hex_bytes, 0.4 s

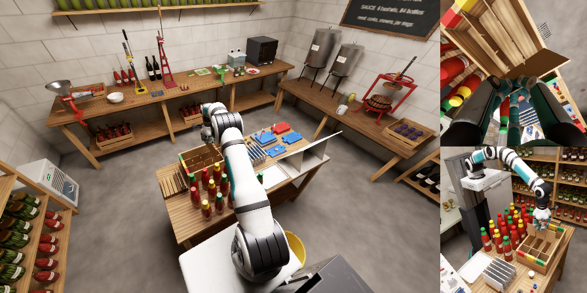R -73 760 789, 0 100 0, 89 0 46, 10, tips 0 -9 145, 11 -2 147, 8 13 146, -8 13 146, -11 -2 147. Base. Camera 1010, 0 72 70, 100 0 0

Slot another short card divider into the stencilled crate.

8377FB8817DD78A800FFF800800800800800800800800800800800800800800800800800800
